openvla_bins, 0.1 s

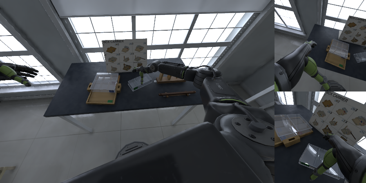R -4 -116 784, -33 65 68, -50 -73 46, 96, tips 15 -31 112, 21 124 112, 4 124 114, -13 125 110, -29 119 90. L -457 -58 415, 59 35 73, 58 44 -69, 96, tips 15 35 107, 21 -129 108, 4 -129 109, -13 -130 105, -30 -123 86. Base. Camera 660, 0 -59 -81

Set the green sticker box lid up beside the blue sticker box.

128 128 128 128 128 128 255 128 128 128 128 128 128 128 128 128 128 128 128 128 128 128 128 128 128 128 128 128 255 128 128 128 128 128 128 128 128 128 128 128 128 128 128 128 128 128 128
